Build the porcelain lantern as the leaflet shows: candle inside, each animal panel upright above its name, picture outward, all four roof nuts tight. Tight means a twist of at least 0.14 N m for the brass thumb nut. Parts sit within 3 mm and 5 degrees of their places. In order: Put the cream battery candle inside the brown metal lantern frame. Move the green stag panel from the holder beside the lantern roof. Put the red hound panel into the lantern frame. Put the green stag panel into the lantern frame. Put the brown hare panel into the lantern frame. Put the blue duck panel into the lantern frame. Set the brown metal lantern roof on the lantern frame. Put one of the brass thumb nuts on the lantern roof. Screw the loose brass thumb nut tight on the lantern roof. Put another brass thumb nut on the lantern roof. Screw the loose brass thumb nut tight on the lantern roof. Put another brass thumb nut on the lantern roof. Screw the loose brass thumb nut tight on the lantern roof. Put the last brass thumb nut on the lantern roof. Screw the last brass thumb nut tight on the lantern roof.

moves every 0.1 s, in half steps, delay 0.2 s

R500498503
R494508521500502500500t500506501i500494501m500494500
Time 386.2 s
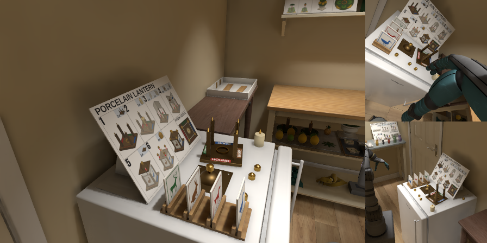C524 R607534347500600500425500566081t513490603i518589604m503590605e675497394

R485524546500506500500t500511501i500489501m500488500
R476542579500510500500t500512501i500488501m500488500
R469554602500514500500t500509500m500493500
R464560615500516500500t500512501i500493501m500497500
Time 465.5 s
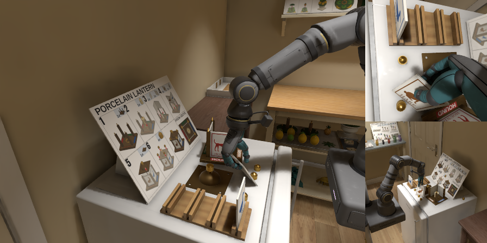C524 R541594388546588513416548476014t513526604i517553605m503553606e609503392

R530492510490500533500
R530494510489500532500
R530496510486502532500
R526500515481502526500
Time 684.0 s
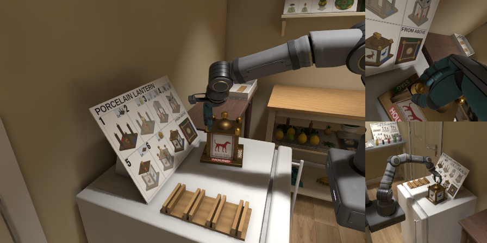C524 R519580424500600500477500597029t513518604i518559605m503559605e600509373

R500500500499378502500t500501500
R500498503499384502500
R501496506499388502500
R501494506499390502500
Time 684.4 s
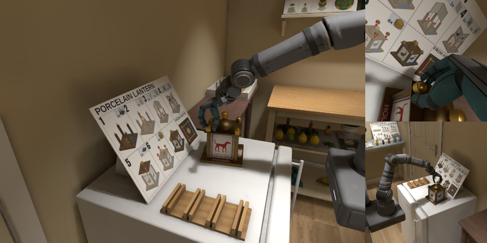C524 R520581423501600500419501558028t513518604i517559605m503559605e610502386

R499494504499388502500
R498496503498384503500
R496500502496380502500
R496500502494376501500
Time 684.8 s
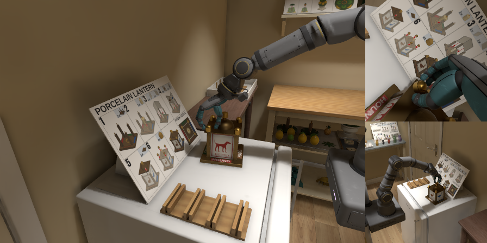C524 R520580423501600501400501506028t513519604i517559605m503559605e612502397

R498502503494378501500
R500502503494396501500
R502504504497424500500
R502504504497456500500
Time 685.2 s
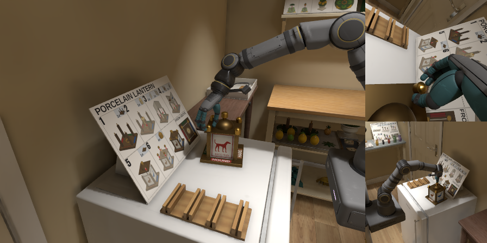C524 R519580423500600501420501440028t513519604i517559605m503559605e607510410

hold
hold
hold
hold
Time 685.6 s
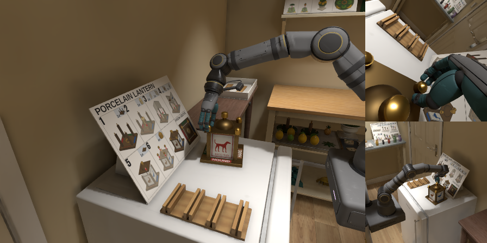C524 R520581423500600500446500416028t513519604i517559605m503559605e601517416

hold
hold
R498498499
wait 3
Rt500501500i500498500m500498500
